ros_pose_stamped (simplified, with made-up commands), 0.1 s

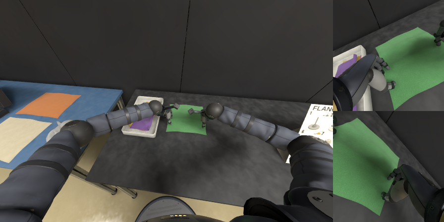R 533 -303 17, -10 -7 -99, 96 -28 -8, 27, tips 15 17 124, 15 75 125, 6 44 74, -10 40 66, -21 39 59. L 587 -106 16, -16 -28 -95, -96 27 8, 25, tips 15 -17 124, 15 -71 125, 7 -43 74, -10 -40 65, -21 -39 59. Base. Head -8 46. Camera 128 -11 582, 69 -10 -72, -14 -99 0
right_pose: {position: {x: 0.5330, y: -0.3026, z: 0.0170}, orientation: {x: -0.797, y: -0.601, z: 0.059, w: 0.003}}
right_gripper: {position: 0.0269}
right_thumb: {thumb_x: 0.0151, thumb_y: 0.0173, thumb_z: 0.1242}
right_index: {index_x: 0.0153, index_y: 0.0748, index_z: 0.1251}
right_middle: {middle_x: 0.0061, middle_y: 0.0436, middle_z: 0.0740}
right_ring: {ring_x: -0.0100, ring_y: 0.0403, ring_z: 0.0659}
right_little: {little_x: -0.0212, little_y: 0.0393, little_z: 0.0594}
left_pose: {position: {x: 0.5875, y: -0.1062, z: 0.0163}, orientation: {x: 0.599, y: -0.784, z: 0.063, w: 0.148}}
left_gripper: {position: 0.0251}
left_thumb: {thumb_x: 0.0147, thumb_y: -0.0172, thumb_z: 0.1242}
left_index: {index_x: 0.0152, index_y: -0.0714, index_z: 0.1251}
left_middle: {middle_x: 0.0066, middle_y: -0.0432, middle_z: 0.0738}
left_ring: {ring_x: -0.0095, ring_y: -0.0403, ring_z: 0.0655}
left_little: {little_x: -0.0215, little_y: -0.0394, little_z: 0.0591}
base: {forward: 0.0000, left: 0.0000, turn_left: 0.000}
head: {pan: -0.141, tilt: 0.802}

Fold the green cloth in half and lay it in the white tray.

right_pose: {position: {x: 0.5389, y: -0.3045, z: 0.0149}, orientation: {x: -0.797, y: -0.601, z: 0.059, w: 0.005}}
right_gripper: {position: 0.0273}
right_thumb: {thumb_x: 0.0152, thumb_y: 0.0173, thumb_z: 0.1242}
right_index: {index_x: 0.0151, index_y: 0.0760, index_z: 0.1253}
right_middle: {middle_x: 0.0066, middle_y: 0.0439, middle_z: 0.0744}
right_ring: {ring_x: -0.0102, ring_y: 0.0404, ring_z: 0.0663}
right_little: {little_x: -0.0213, little_y: 0.0393, little_z: 0.0598}
left_pose: {position: {x: 0.5933, y: -0.1081, z: 0.0132}, orientation: {x: 0.600, y: -0.783, z: 0.061, w: 0.149}}
left_gripper: {position: 0.0295}
left_index: {index_x: 0.0152, index_y: -0.0804, index_z: 0.1261}
left_middle: {middle_x: 0.0066, middle_y: -0.0432, middle_z: 0.0739}
left_little: {little_x: -0.0214, little_y: -0.0395, little_z: 0.0591}
